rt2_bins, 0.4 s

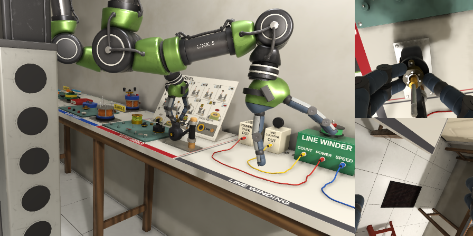R 235 -555 185, 19 -55 -82, 46 -68 56, 126, tips 0 -75 146, 12 74 147, -12 74 147. L 479 6 104, 1 -1 -100, 97 -25 1, 20, tips 0 20 145, 12 -17 147, -12 -17 147. Base. Camera -327 -747 338, 72 67 -21, 69 -72 7

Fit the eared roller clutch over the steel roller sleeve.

0 128 128 128 128 128 128 0 128 128 128 128 128 128 128 128 128 128 129 127 128 128 128 244 128 128 128 128 128 128 128 128 128 128 128 128
